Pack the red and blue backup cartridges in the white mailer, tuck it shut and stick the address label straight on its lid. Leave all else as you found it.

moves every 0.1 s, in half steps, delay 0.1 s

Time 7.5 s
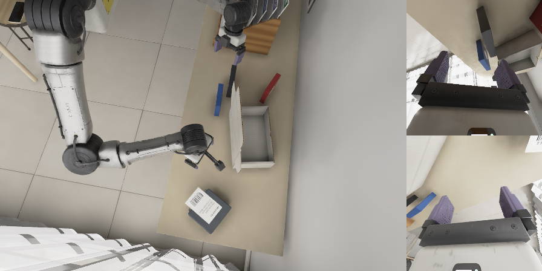C570 R503742321514599503448510415094e416701309 L529736422491595471572486432094e484712498

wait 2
L501500504 B500500499
L501500506500498500500 B500500497
L502500508 B500500495
L500500508500498500500 B500500494
L500500510500496500500 B500500493
L501500514 B500500491
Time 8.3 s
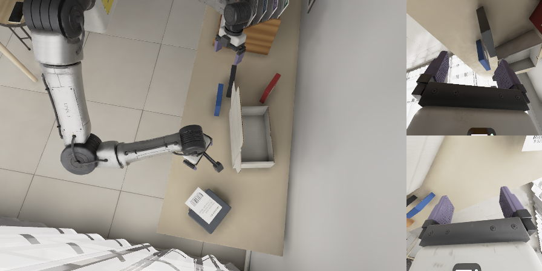C570 R502742321514599503447510416094e414701309 L529736422491595471572486432094e485712498

L501500516500496500500 B500500490
L502500518500496500500 B500501489
L502500520500494500500 B500501488
L503500522500494500500 B500500486
L501500522500494500500 B500500485
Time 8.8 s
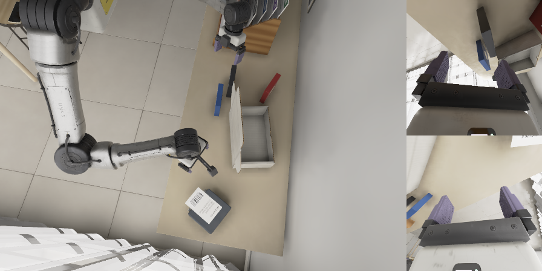C570 R497742317514599502443510418094e410701310 L529736422491595471572486432094e486713499

L501500524500494500500 B500500483
L502502528500494500500 B500500482
L502500530500492500500 B500500481
L502500528500492500500 B500501481
L503500532500492500500 B500501480
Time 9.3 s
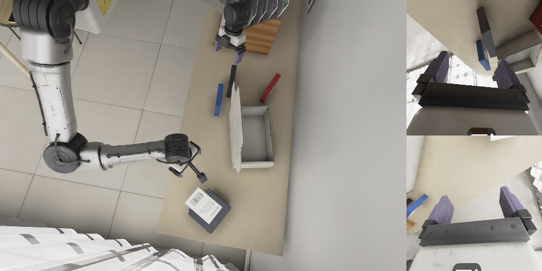C570 R490742313514599501438510422094e402701310 L529736422491595470572486432094e488713500

L503500534500492500500 B500501479
L503500534500490500500 B500500478
L501502535500490500500 B500500477
L502500536500490500500 B500500477
L502500538500490500500 B500501476
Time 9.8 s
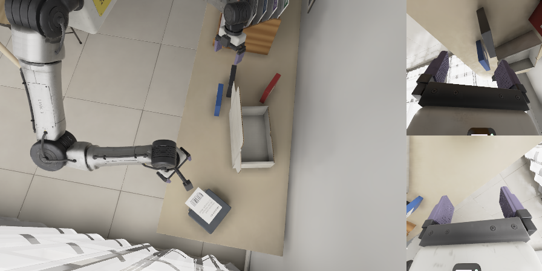C570 R480742307514599500433510427094e392701312 L529736422491595470572485432094e490713502

L504500538500490500500 B500501476
L504500538500490500500 B500501475
L502500538500490500500 B499500475
L502500538500490500500 B499500474
L500502541500490502500 B500501474
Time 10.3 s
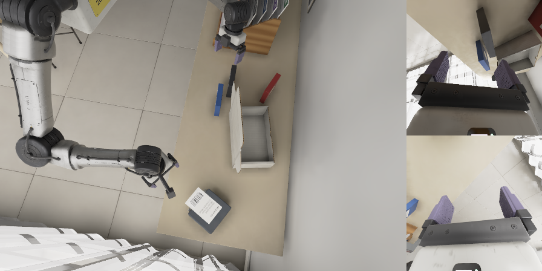C570 R469742302514599499426510433094e382701315 L529736422492595470572485433094e493713504

L504500540500490500500 B501501475
L507498542502490500500e492490539 B500500475
L502500538500490500500e492490539 B499500474
L500502537500490500500 B500501474
L502500540500490500500 B500501475
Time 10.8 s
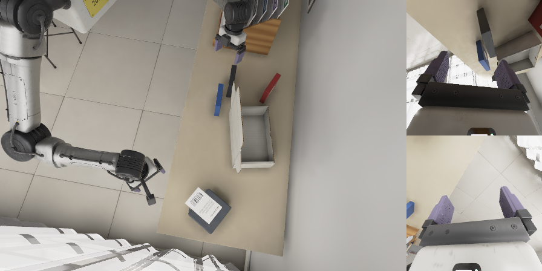C570 R458742299514599498421510440094e371701319 L529736422491595471572486433094e497711507

L508498539500490500500 B499500476
L502502538500490500500 B500500476
L499502535500490500500 B500501476
L506498536500492500500 B500501477
L504500536500492500500 B500500478
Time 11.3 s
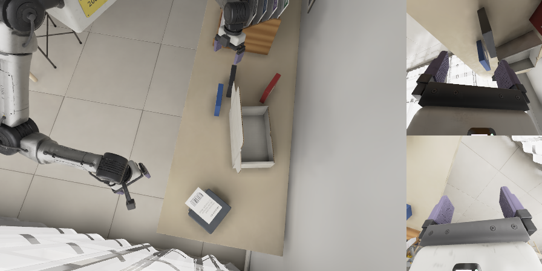C570 R444742295514599496415510448094e360701324 L529736422491595470573485433094e500710509

L503500534500492500500 B500500478
L500500531500492500500 B500500479
L502500530500492500500 B500501480
L504500530500492500500 B499501481
L502500528500492500500 B499500482
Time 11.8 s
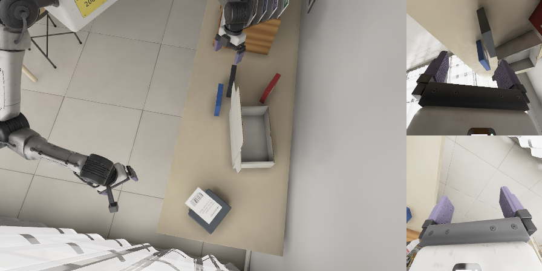C570 R433742294513599495411510455094e352701329 L529736422491595470572485432094e503707511

L500500527500492500500 B500500483
L503500524500494500500 B500500484
L505500522500494500500 B500500485
L500502520 B500500487
L502500518500496500500 B500500488
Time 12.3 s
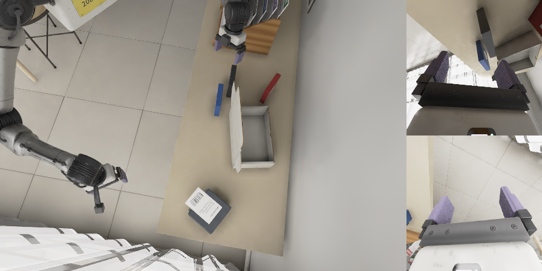C570 R425742293513599495409510460094e346701333 L529736422491595470572485432094e505705512

L503500516500496500500 B500500489
L501500516502496500500 B500501490
L501500512502496500500 B500501492
L502500510500496500500 B500500494
L500500508 B500500495
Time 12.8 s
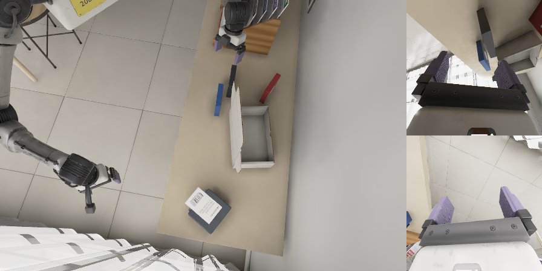C570 R419742293513599494407510464094e342701336 L529736422491595471572486432094e507704512

L499500506 B500500496
hold
hold
hold
L508502488499512496460
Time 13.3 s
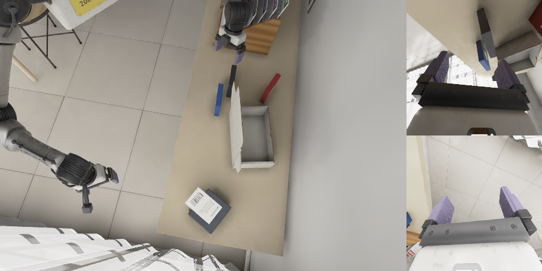C570 R417742293513599494407510465094e341701337 L529736423491595471572486432094e507703513

L517506476500524492460
L525506466499532488460
L527506462499534488500
L527506462498536488460
L529506461498538488461
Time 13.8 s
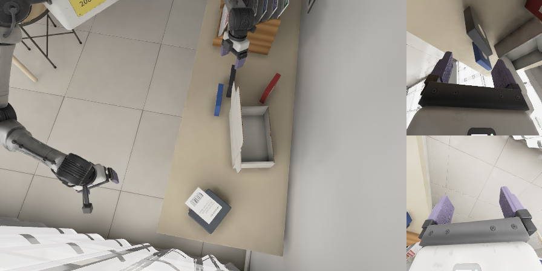C570 R418742293513599494407510465094e341701337 L534738416492596472555481419075e513703507

L530506459499538488500
L532504458499536488500
L532502458499536488500
L530502459499538488500
L530502457499538488500
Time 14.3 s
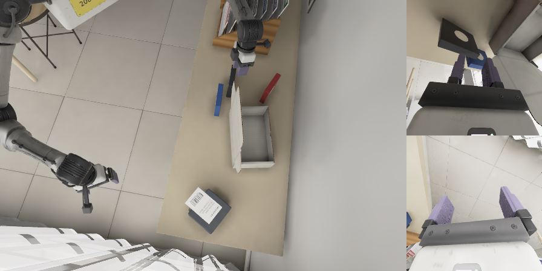C570 R417742293513599494407510465094e341701337 L542739405493596474522476406036e522702496

L532502456499536488500
L532502456499536488500
L532502456499538488500
L532502456500538490500
L532502456500538490500
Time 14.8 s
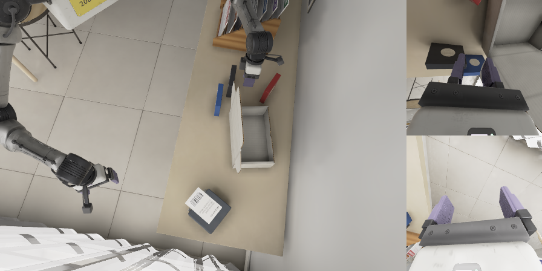C570 R417742293513599494407510465094e341701337 L550740394495597476486475404036e529700484

L532504456500538490500
L532504456499536488500
L530504459499536488500
L528504459500538490500
L529504461502538489500
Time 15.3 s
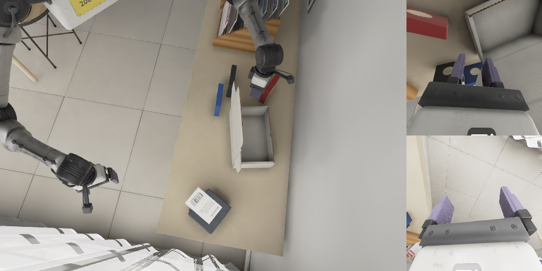C570 R418742293513599494407510465094e341701337 L557741384496597477456478413036e534697471

L528504459502538489500
L529506461500536490500
L527508462500536490500
L525510466502538489500
L524512466502538489500
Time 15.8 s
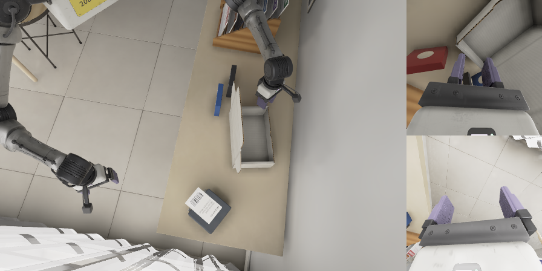C570 R418742293513599494407510465094e341701337 L565742373497598479427483434036e537693458

L522514469500538490500
L519518472502538491500
L517520474502538491500
L513522477502538491500
L512524481502538489500
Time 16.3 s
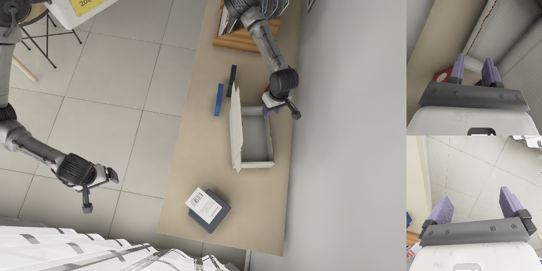C570 R418742293513599494407510465094e341701337 L571747364499598481406492466036e537690446

L509526484500536492500
L506526489501530494500
L503522493501522494500
L502512498501512496500
L500504500
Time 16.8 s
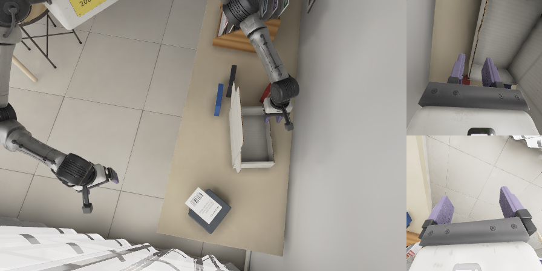C570 R417742293513599494407510465094e341701337 L573753360500598482400499495036e536688439

hold
hold
L500518498
L499536494
L498548492
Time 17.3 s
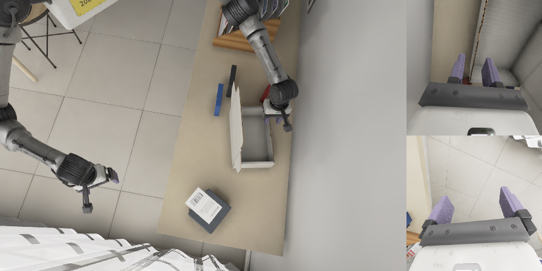C570 R418742293513599494407510465094e341701337 L573756360500598483400500497036e535689438

L500548492500500500464
L501542494
L501534494
L501520496
hold
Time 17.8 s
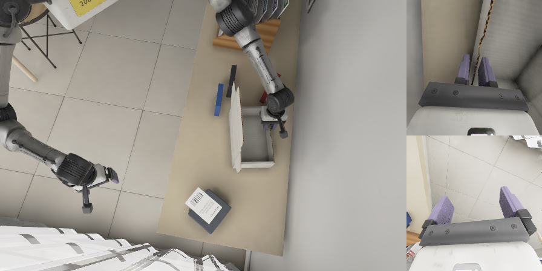C570 R417742293513599494407510465094e341701337 L573767358500599483400499497017e530689428

hold
L500500502
hold
hold
L500488502500492500500
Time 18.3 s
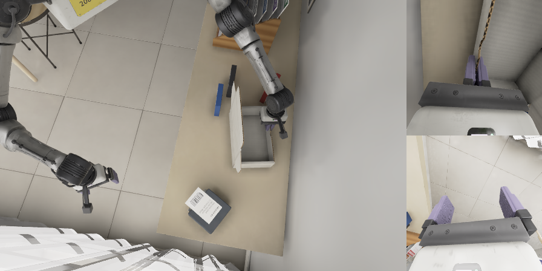C570 R418742293513599494407510465094e341701337 L573767358500598483400500497003e529689427

L499478506500480500500
L498482509500470500500
L496494509500466500500
L489500506498462500500
L487498505498462500500
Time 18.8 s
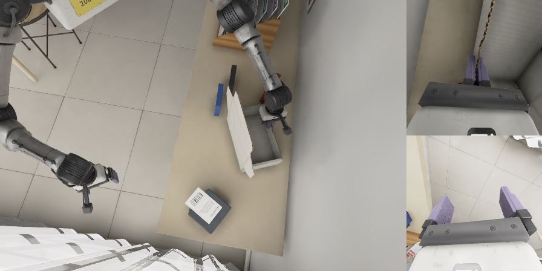C570 R418742293513599494407510465094e341701337 L573764360504599484403500478003e531691433

L483500508498462502500
L480500504500462502500e499510516
L476500503500462500500e497510515
L474498501500462500500e493514514
L467500501498462502500e488518513
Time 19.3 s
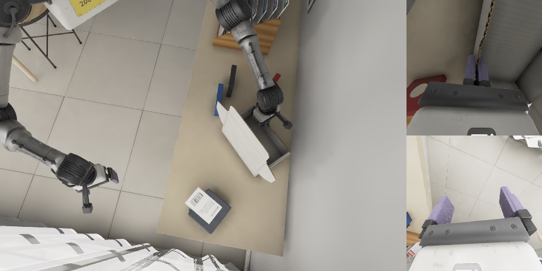C570 R418742293513599494407510465094e341701337 L568764361510598486416500445003e530695438

L463500500498462502500
L460500496500462500500
L458500495500462500500
L456500493500462500500
L454500493500462500500
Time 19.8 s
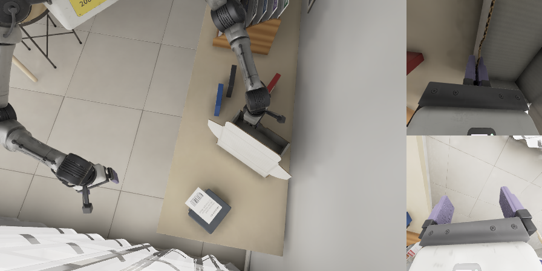C570 R417742293513599494407510465094e341701337 L557764360514599490444500417003e526699440

L451500490500462500500
L447500489498462500500
L444500487498462500500
L444500487500460500500
L441498484500462500500
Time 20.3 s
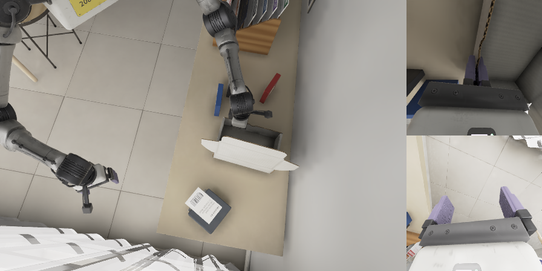C570 R417742293513599494407510465094e341701337 L545764358517598495473500404003e519705439

L439498482500462500500
L437500481500462500500e464512477
L436500479500462500500
L436500477500462500500
L434500477498462500500
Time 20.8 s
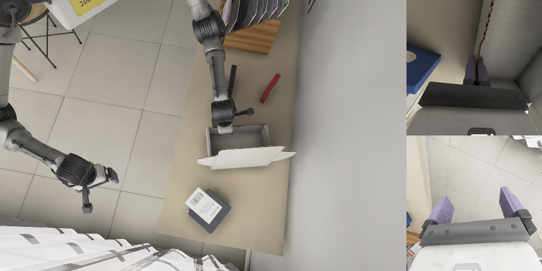C570 R418742293513599494407510465094e341701337 L527764353517599502512500401003e509709433

L432500478498462500500
L430500476500462500500
L429498474500462500500
L429498472500462498500
L429500472500462498500
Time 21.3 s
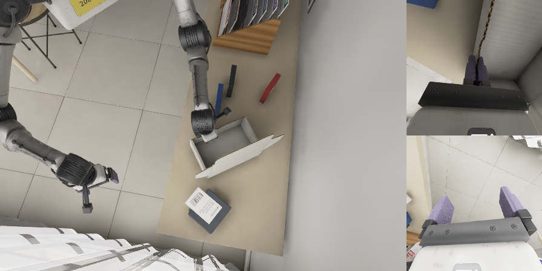C570 R417742293513599494407510465094e341701337 L509764347515599508546500411003e496711425

L431502474500464500500e454494465
L451512482500474500500e468494474
L475520489500486500533e482494483
L491518498500494500500
hold
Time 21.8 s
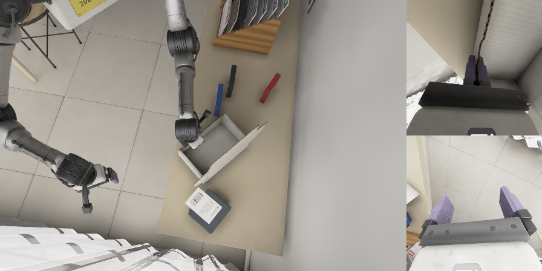C570 R417742293513599494407510465094e341701337 L496767342513598512566500425003e485710418

hold
hold
hold
hold
hold
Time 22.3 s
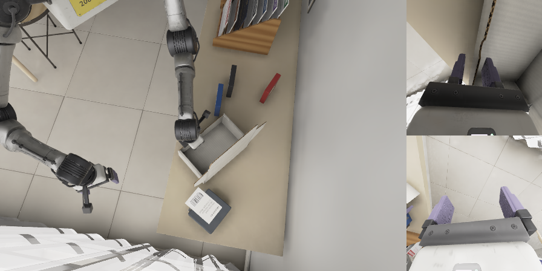C570 R418742293513599494407510465094e341701337 L496767342513599511566500425036e485710418

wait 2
R505502497488496501460 L495468497
R511506494476490503460 L497436495500502500516
R515510495470484502460 L524428497499508504500
R520510496467482499500 L559442508498518509500
R520510500466480495463 L588452518497526513500
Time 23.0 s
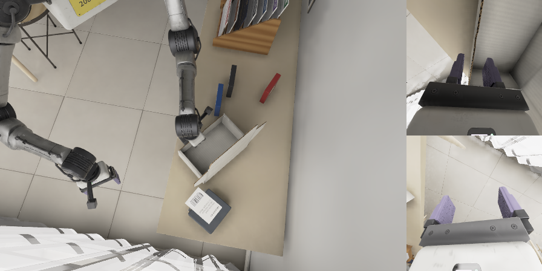C570 R420744292513597478410502456084e341701337 L499756341511599510563501422044e487710418

R520510506468478493500 L597460524495530513500
R517508511471476490500 L600458526495534513500e578486530
R517506515473474487500 L596456527492536510500e578482532
R519506523478472484500 L589454524491538508500
R521506530482470481500e473498526 L581454526491538506500
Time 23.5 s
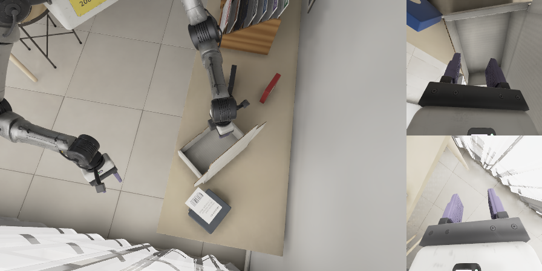C570 R424746294525587459420495440052e336701341 L521745347503600503540502408052e505707426

R520504537485470479500 L572454523493538506500
R521502543487468478500 L567454525493538504500
R522500546492468479500 L560456524492538502500
R523498550495468478500 L554458523494538499500
R524498556500466480500 L550460522496538499500
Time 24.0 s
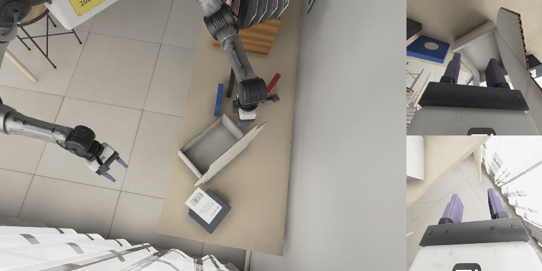C570 R430747304552575459439499421052e329699346 L540733354499600496506496400052e520702433

R523496559502466479500e482468473 L545460521496538499500
R521494561504466479500e485464466 L541464522496538499500
R522492563504466481500e491462459 L535466521497540497500
R522490567506464482500e502460451 L531470522497540497500
R520490567506464482500e508458443 L529474520499538496500
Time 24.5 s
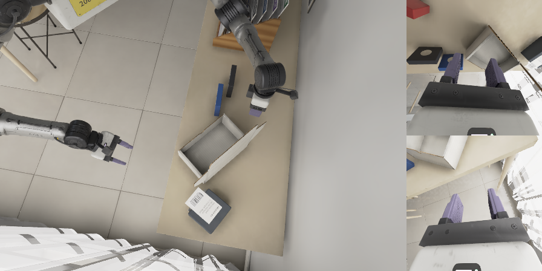C570 R437745322576562482470510405052e325691340 L552723360498600492467492406052e530696439

R518490568508464482500e517460443 L527478521501538496500
R518488568509464484500e526462441 L523482520502538498500
R516488568507462486500e534462440 L521486520503540497500
R516488566508462488500e542464438 L520490518503540497500
R514488565508462488500 L516494517503538495500
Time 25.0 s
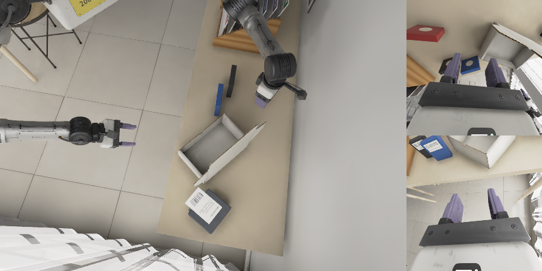C570 R442742340585550513504518402052e329682326 L559717365499600494436494424052e536691444

R512488565508462488500 L514498519505538497500
R510490565506462491500 L512502520507538496500
R511490561505462493500 L512506518509538496500
R510492559503460493500 L510510518509538496500
R510492555503460493500e579478459 L510514518510536498500
